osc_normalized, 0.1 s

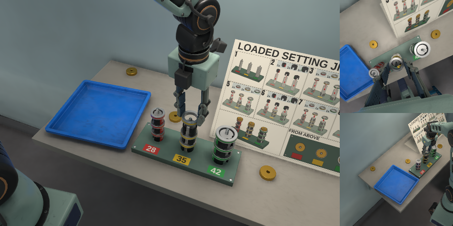R 374 -289 163, 8 -4 -100, -37 -93 0, 46. Base. Camera -133 -334 653, 70 14 -70, 22 -98 2

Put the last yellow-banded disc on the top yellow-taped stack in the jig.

[0.000, -0.001, -0.020, 0.000, 0.000, 0.000, 0.47, 0.000, 0.000, 0.000]
